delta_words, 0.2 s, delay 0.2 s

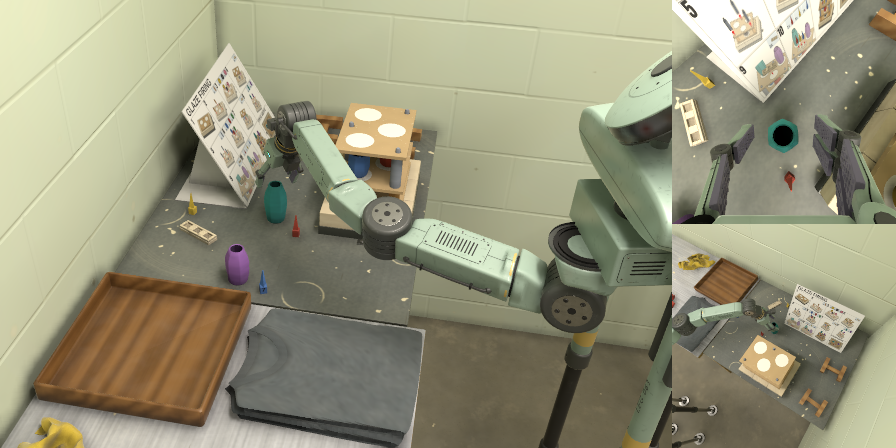R -116 1032 1605, -23 89 41, 87 -1 49, 74. Base. Camera 1158, 2 59 81, 100 -3 0

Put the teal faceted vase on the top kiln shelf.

R left 1 down 52 near 1 tipaway 0
